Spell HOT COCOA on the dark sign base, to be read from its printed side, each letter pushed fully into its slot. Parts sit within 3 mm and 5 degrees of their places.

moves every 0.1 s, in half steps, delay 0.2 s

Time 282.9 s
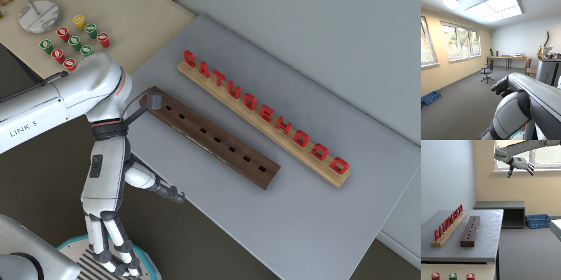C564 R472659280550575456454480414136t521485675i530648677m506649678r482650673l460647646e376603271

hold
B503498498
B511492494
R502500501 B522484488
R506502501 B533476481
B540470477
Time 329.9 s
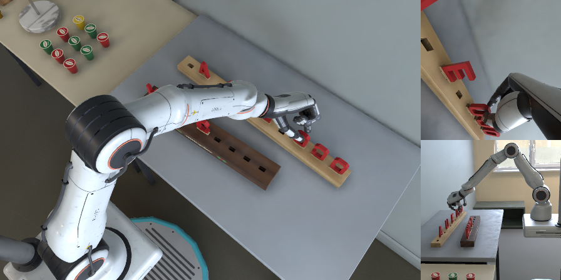C564 R570731366550576459569494572002t521550677i522585678m509562605r486557594l470555584e458617310

Rt500501500i500499500
Rt501507498i501494498m499500498r500500498l500500499
Rt501513495i502487495m500499495r500500496l501501497
R498496499t502517494i503483494r500500496l501501496
R498490499m500500495r500500496l501501496
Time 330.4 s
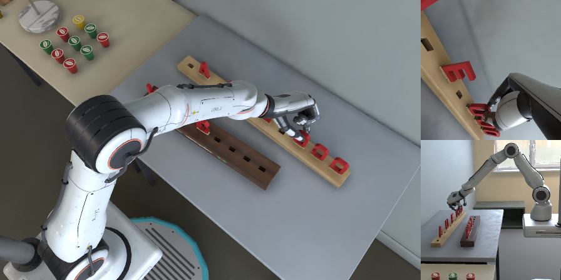C564 R570731366550576459569494572000t522552677i523582678m509562605r486557594l470555584e458617310

R498480499t501517494m500500495r500500496l501501497
R499468497r500501496l501501497
R501466498m500500496r500501496l500501497
R501474498i502483494m500500496r500501496l500501497
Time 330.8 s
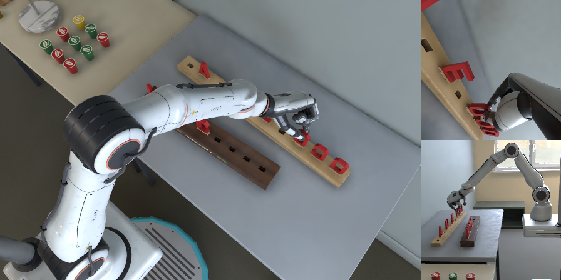C564 R570729366550576459569494572000t522553676i523581678m509562598r486557588l470557579e457616310

R499484497
Rt502516495m500500496r500501496l500501497
hold
Rm500501497r500501497l500501498
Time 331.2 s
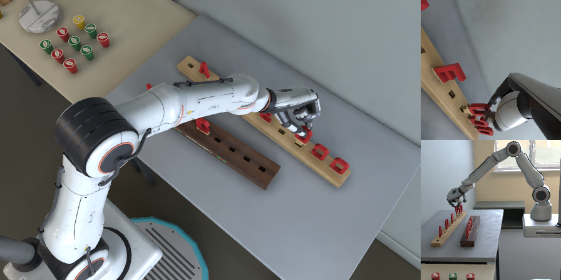C564 R570723366550576459569494572000t521553676i523581678m509562593r486558583l470558575e455614308

Ri503484494m500502498r499502498
R488494498
R468486494500498500500
R445482494
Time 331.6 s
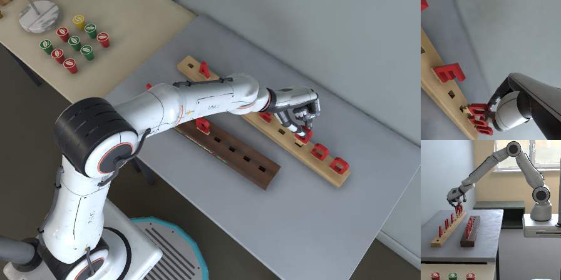C564 R570723366550576459569494572000t521553676i523580678m509563590r486559580l469559572e455614308

R423486498503498499500
R406490505503496499500
R399492506
R396492509500498500500
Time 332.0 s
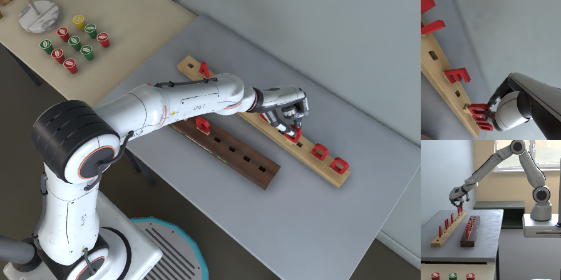C564 R558721365551576461567493574000t522553676i523580678m509564589r486560580l469559572e448610304

R395494511500496500500
R393494510500496500500
R393496510500496500500
R396498509502498501500
